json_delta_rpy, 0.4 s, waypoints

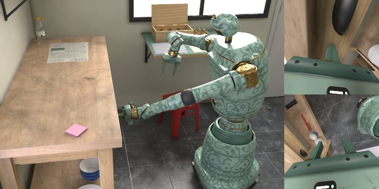R 419 -186 913, 21 7 -97, -97 10 -20, 60. L 809 88 775, 99 2 -13, -13 2 -99, 0. Base. Camera 856 1519 1737, -14 -86 -49, -99 15 1

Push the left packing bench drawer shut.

{"right": {"position": {"x": -0.2, "y": 0.1, "z": 0.1}}, "left": {"position": {"x": 6.8, "y": 0.0, "z": 0.4}, "rotation": {"roll": -0.1, "pitch": 0.2, "yaw": 0.1}}, "base": {"forward": -0.6, "left": 0.0, "turn_left": 0.0}}
